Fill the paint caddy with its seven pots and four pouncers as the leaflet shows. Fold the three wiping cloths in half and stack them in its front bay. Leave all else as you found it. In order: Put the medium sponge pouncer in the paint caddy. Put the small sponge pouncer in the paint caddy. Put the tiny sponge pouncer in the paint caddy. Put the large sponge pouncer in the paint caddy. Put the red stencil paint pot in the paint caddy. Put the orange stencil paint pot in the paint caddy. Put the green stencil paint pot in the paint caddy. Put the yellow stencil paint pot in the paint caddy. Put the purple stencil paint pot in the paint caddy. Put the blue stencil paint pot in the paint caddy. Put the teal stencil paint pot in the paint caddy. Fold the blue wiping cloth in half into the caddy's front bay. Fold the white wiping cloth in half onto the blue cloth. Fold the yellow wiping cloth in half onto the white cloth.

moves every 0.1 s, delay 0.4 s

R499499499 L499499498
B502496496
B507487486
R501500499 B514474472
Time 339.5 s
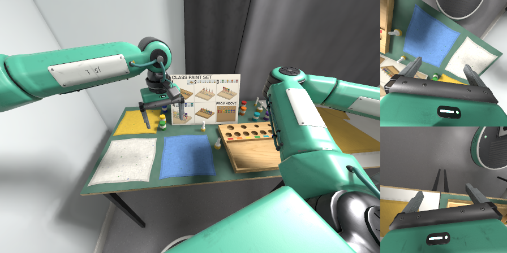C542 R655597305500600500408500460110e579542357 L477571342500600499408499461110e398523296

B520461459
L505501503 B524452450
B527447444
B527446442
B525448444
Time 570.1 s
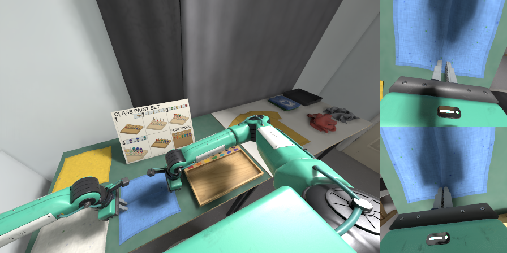C542 R476657319481598491462501593002e573589354 L429656299520598508538500407011e349585236

L500500500500500500538
hold
L501499499
hold
L501499499500500500511
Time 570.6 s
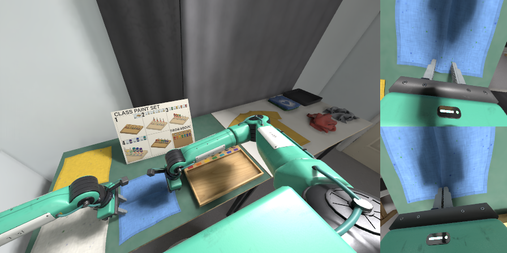C542 R476658319481598491462501593002e573589354 L429656299520598508538500407051e348584236

R501499500
R501497500
R500494499
R500492499
R501492499
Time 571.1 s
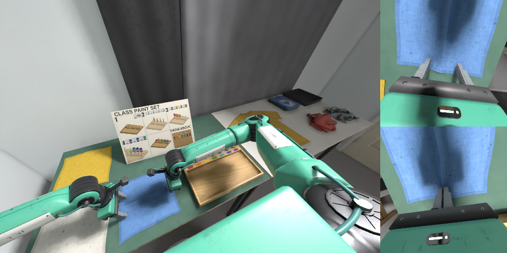C542 R476657319481598492462501593002e573589354 L429656299520598508538499407066e348584236

R501494499
R500496499
hold
hold
hold
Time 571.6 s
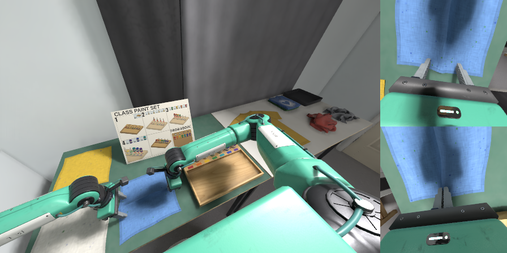C542 R476654319481598492462500593002e574587355 L429656299520598508538499407066e348584236

hold
L501501500501500501488
L501503500501499501484
L501505499
L501505499
L501504500
hold
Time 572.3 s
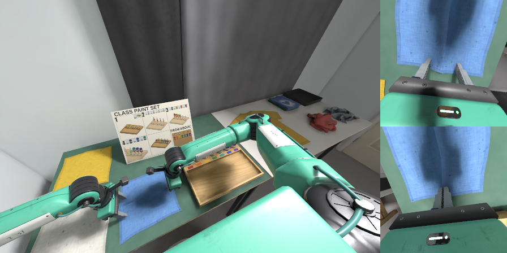C542 R476654319480598492462500593002e573587355 L429656299519598508538500407050e349585236

hold
L501502500
hold
hold
L501502500500500501492
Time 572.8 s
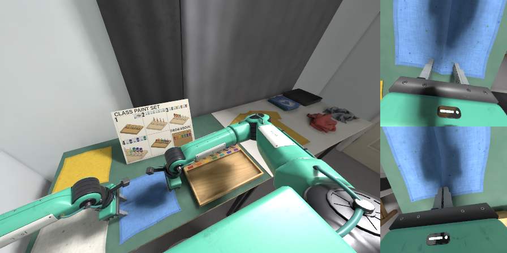C542 R476654319480598492462500593002e573587355 L429658299519598508538500408050e349586237

hold
L501502500501500500500
hold
L500502500501500500493
hold
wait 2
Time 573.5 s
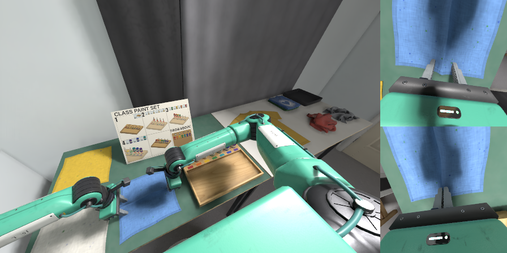C542 R476654319480598492462500593002e573587355 L429658299519598508538500408043e349586237

L500502501501500500493
hold
hold
hold
L500503501500499501493
hold
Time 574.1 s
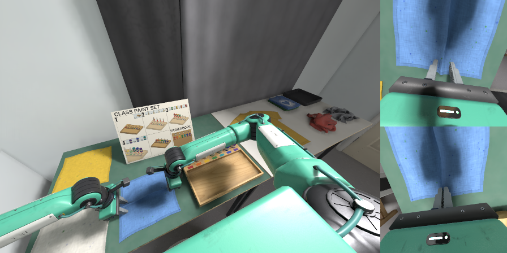C542 R476654319480598492462500593002e573587355 L429658299519598508538500408030e349586237

L500503500501500500500
hold
L500503500501500500493
hold
hold
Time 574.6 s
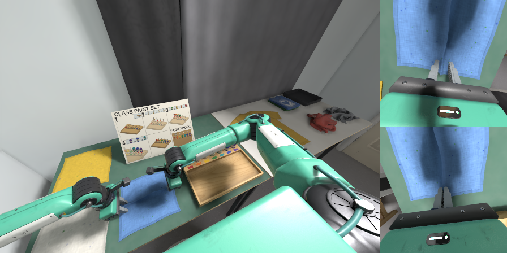C542 R476654319480598492462500593002e573587355 L429658299519598508538500408024e349586237

hold
L500503501500500501493
hold
hold
L500503501501500500500
L500503501501500500496
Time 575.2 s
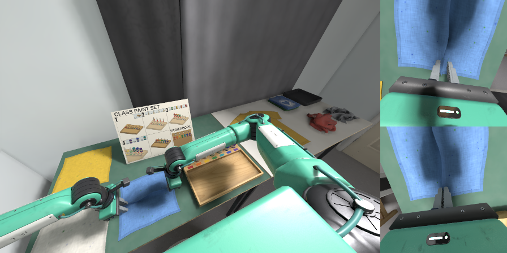C542 R476654319480598492462500593002e573587355 L429658299519598508538500408012e349586237

hold
hold
hold
hold
hold
